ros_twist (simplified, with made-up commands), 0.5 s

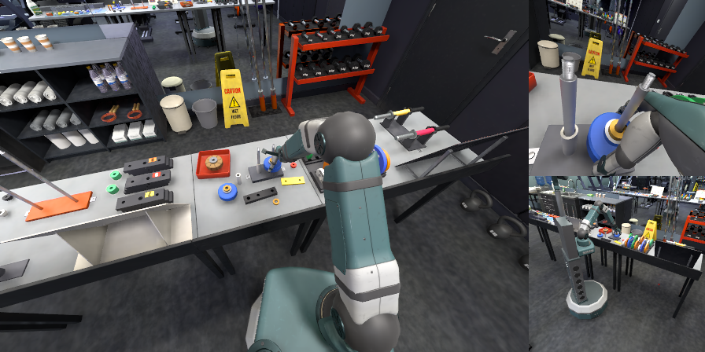R 621 268 846, -4 36 -93, 99 -8 -7, 81, tips 14 -1 125, 21 94 126, 4 96 126. Base. Head 11 53. Camera 14 188 1543, 60 12 -79, 19 -98 0

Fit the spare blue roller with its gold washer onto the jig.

twist: {linear: {x: -0.001, y: 0.000, z: -0.006}, angular: {x: 0.00, y: 0.00, z: 0.00}}
gripper: {position: 0.094}
thumb: {thumb_x: -0.003, thumb_y: -0.054, thumb_z: -0.003}
index: {index_x: 0.001, index_y: 0.043, index_z: -0.003}
middle: {middle_x: -0.001, middle_y: 0.031, middle_z: 0.000}
cmd_vel: {linear: {x: 0.000, y: 0.000}, angular: {z: 0.000}}
head: {pan: 0.00, tilt: 0.00}
